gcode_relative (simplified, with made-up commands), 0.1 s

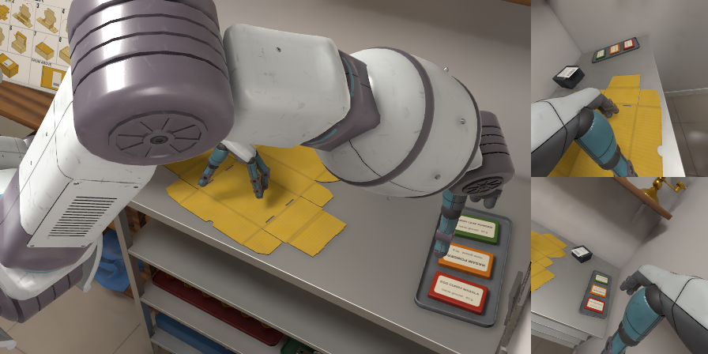R 569 -620 391, 0 0 -100, 100 0 0, 119, tips 21 -14 152, 30 130 154, 6 130 155. L 661 -30 70, -21 5 -98, -53 83 16, 119, tips 22 14 152, 30 -130 154, 6 -131 155. Base. Camera -144 -808 1085, 58 48 -66, 63 -78 -2

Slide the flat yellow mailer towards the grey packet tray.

T2 G91 G1 X1.9 Y-5.2 Z-0.7 A-0.5 B0.2 C6.0 S119.0
